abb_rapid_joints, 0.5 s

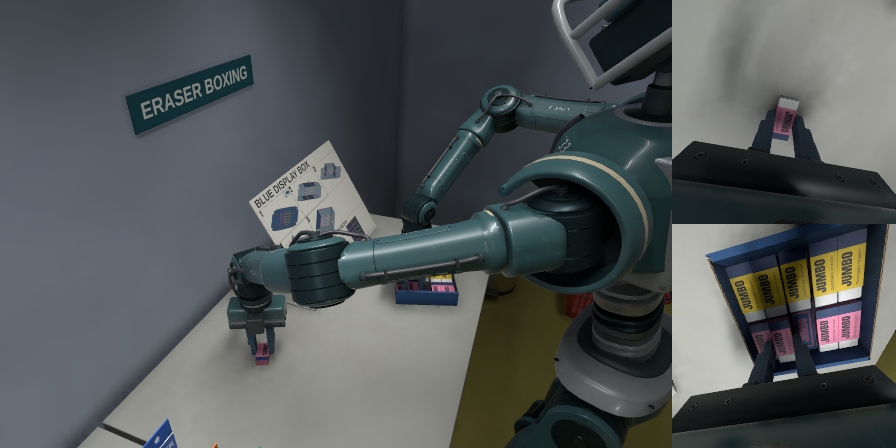R joints 92 0 -127 86 95 -53 -47, 405 25 30, -1 1 -100, -76 -65 0, 25. L joints 79 49 -110 66 95 -62 153, 518 396 20, -1 0 -100, -69 -72 0, 25. Torso joints 484. Base. Camera -110 785 728, 62 -61 -50, -71 -70 -3
T_ROB_R: MoveAbsJ [91.7,0.5,-126.9,86.5,95.2,-52.7,-46.7], vmax, fine, tool0;
T_ROB_R: g_MoveTo 24.7;
T_ROB_L: MoveAbsJ [79.0,49.3,-110.0,65.8,95.2,-61.6,152.6], vmax, fine, tool0;
T_ROB_L: g_MoveTo 24.9;
Set_torso [484.0];
Set_base [0.0,0.0,0.0];

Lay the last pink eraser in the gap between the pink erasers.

T_ROB_R: MoveAbsJ [91.7,0.4,-126.8,86.4,95.3,-52.8,-46.8], vmax, fine, tool0;
T_ROB_R: g_MoveTo 39.7;
T_ROB_L: MoveAbsJ [78.9,49.3,-110.0,65.8,95.2,-61.5,152.6], vmax, fine, tool0;
T_ROB_L: g_MoveTo 21.0;
Set_base [0.0,-0.1,0.0];
